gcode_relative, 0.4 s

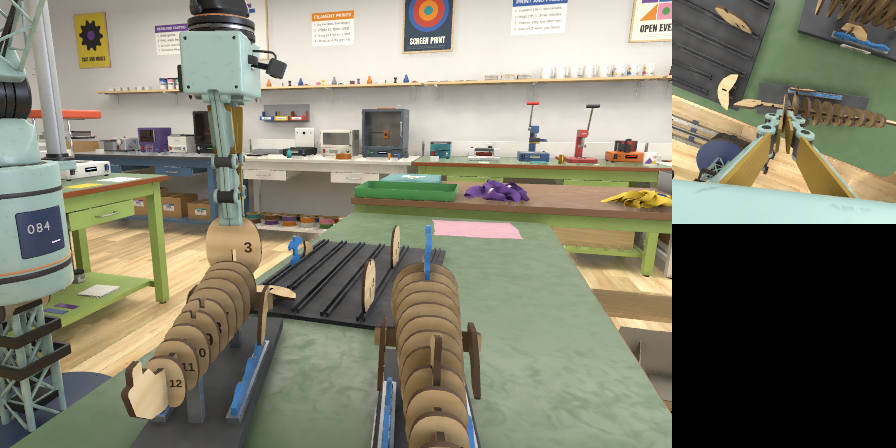R 855 -272 236, 0 0 -100, 26 -96 0, 4. Camera 1202 -857 363, -29 93 -22, 95 30 0

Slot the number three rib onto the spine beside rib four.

G91 G1 X-0.2 Y0.2 Z-10.0 A0.0 B0.0 C0.0 S0.0
